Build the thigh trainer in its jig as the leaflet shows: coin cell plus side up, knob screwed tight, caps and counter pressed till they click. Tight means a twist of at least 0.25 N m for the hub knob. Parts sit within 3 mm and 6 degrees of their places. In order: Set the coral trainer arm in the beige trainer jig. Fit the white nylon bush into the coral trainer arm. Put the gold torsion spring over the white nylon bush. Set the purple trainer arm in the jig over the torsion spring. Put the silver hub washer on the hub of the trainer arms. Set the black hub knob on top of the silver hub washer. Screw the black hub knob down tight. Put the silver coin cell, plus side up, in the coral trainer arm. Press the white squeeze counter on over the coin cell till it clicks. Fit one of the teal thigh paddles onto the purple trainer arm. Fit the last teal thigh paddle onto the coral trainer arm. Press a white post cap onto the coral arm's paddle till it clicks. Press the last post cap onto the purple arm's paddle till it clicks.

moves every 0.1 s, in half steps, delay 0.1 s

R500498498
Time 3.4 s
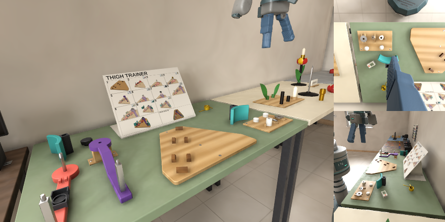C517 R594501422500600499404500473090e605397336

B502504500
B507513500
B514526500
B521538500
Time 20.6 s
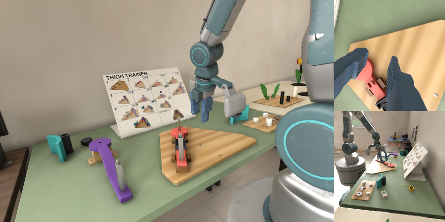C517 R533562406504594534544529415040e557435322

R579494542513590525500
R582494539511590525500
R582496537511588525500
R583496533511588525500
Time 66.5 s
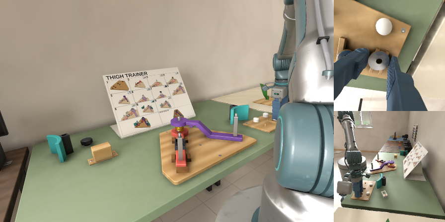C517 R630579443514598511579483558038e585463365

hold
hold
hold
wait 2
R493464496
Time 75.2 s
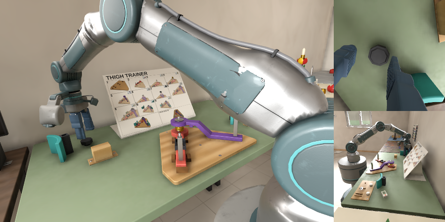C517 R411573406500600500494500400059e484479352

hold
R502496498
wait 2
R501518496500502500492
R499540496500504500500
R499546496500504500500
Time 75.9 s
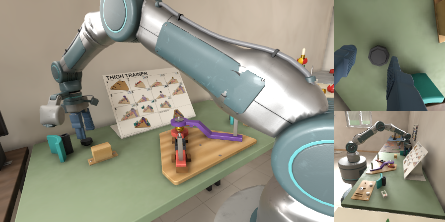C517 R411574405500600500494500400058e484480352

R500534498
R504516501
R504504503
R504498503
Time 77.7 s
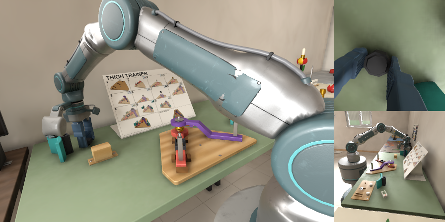C517 R411582406500600500492500400041e482483353

R524402501502488500500
R542394502500478500500
R566398505500468500500
R586414507500458500500
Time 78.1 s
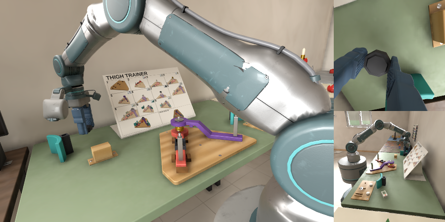C517 R415565406500600500500500400041e488474350

R602430508500450498500
R611444508500448498500
R617458509500446498500
R620468509500444498500
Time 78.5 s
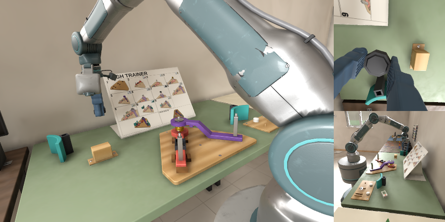C517 R435550408499600500534501406041e503459346

R622476510500442498500
R624482510500444498500
R624488510502444498500
R624492510502446498500
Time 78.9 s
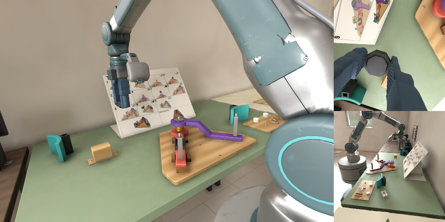C517 R460545410498600500569501428041e519449342

R625494508503446496500
R626498511503448496500
R626504511501448496500
R624512510500450498500
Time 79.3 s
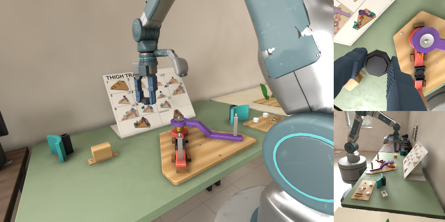C517 R486545413498600501592502460041e531443337

R616524511502454498500
R602534508503460496500
R568544505503474496500
R532546502500488498500
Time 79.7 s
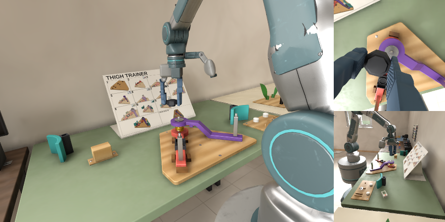C517 R509549415498600501600502493041e540441335

R508532500
hold
hold
hold
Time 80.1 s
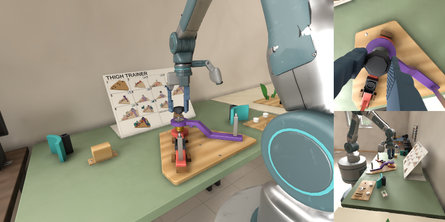C517 R513556415499600501600501498041e540442338

hold
hold
R500498500
R498498500
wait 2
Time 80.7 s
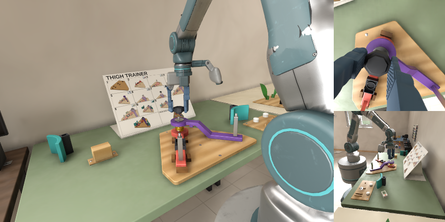C517 R513556415499600501600501498041e540442338

hold
R500504498
R500508498
R500512498
R500512498
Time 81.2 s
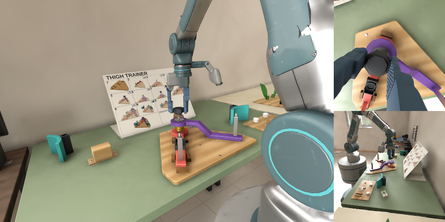C517 R513557415499600501600501498041e540442339

R500510498
R500508500
R500510498
R500512498
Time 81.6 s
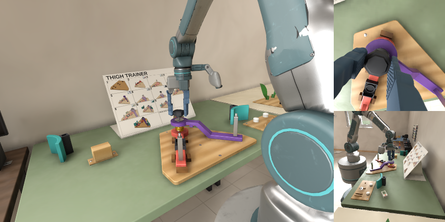C517 R513560415499600501600501498041e539443340

hold
hold
hold
R501498494502530500500
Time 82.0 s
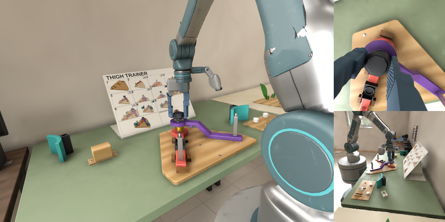C517 R513562415499600500600501498041e539443341

R500498488502562500500
R497498483502588500500
R494498480502604500500
R489498482502612502500
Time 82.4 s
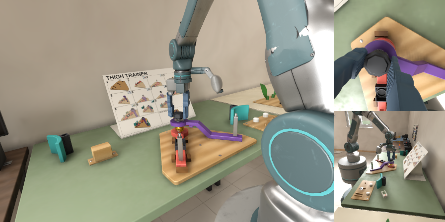C517 R513562413499600501592501460041e539442339

R487498483502612502500
R484498487502612502500
R482498490502614502500
R480498496502614502500
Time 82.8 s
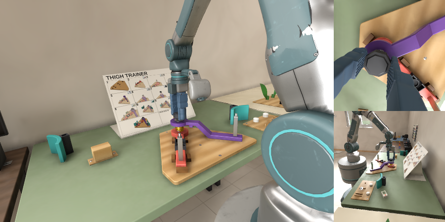C517 R510562410501600501534501406041e538442338

R480498500502614502500
R481498504502614502500
R482498507502614502500
R484498511502614502500
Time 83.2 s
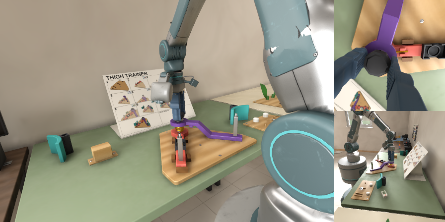C517 R506562410502600500453501412041e536443339

R487498514502614502500
R491498517502614502500
R495498517502614502500
R498498518502614502500
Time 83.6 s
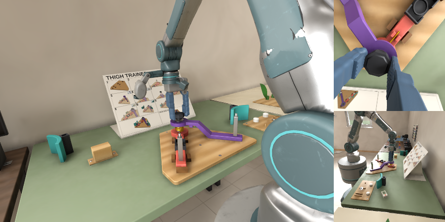C517 R503562413502600499403501475041e534444342

R503498517502614500500
R507498518502614500500
R509498516502614502500
R514498513502614500500
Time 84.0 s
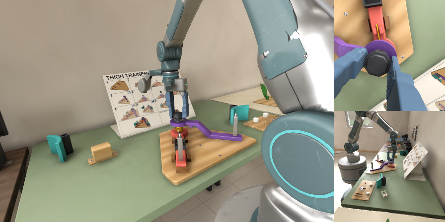C517 R503562418501600498416502555041e534446345

R516498511502614500500
R519498508502614500500
R520498504502610500500
R518498502502596500500
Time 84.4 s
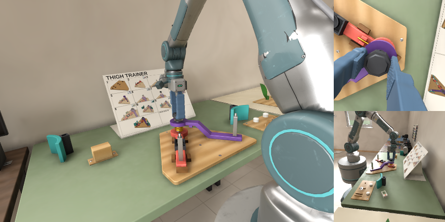C517 R506562420499600498484502599041e535446346

R515498499502578500500
R509498498502546500500
hold
R500498500502502500500
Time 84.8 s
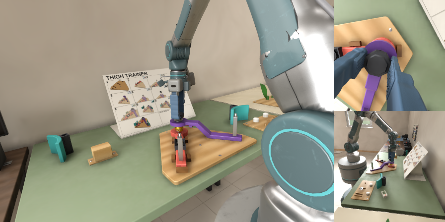C517 R509562420499600499539502592041e537446346

hold
R500498500500502500522
hold
hold
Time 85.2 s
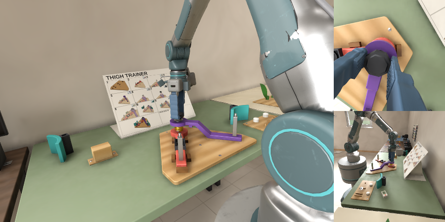C517 R509562420499600498540502591046e537446346

R501496496502500500500
R502496498
R505496505
R507498514500494500500
